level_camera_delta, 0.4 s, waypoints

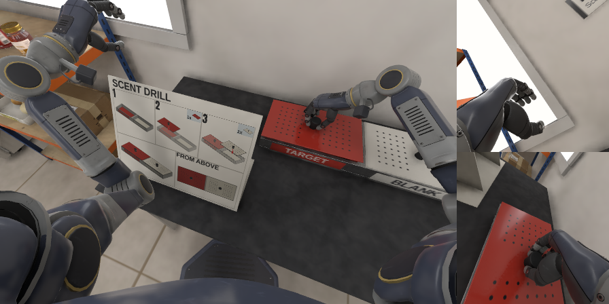R 294 489 423, -2 100 -4, -77 1 64, 19, tips 15 30 124, 21 63 126, 4 63 125, -13 57 122, -28 59 110. L -270 227 500, 28 54 79, -18 84 -51, 46, tips 15 -16 124, 21 -77 126, 4 -77 125, -13 -78 122, -27 -80 109. Base. Head 5 57. Camera 573, 0 84 54, 100 0 0

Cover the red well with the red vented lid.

R501507498505500500485t501514496i499489497m500493497r500500500l500501500 L500500500500500500499t499500500i500500500m500500500r500500500l500500500 B500500500
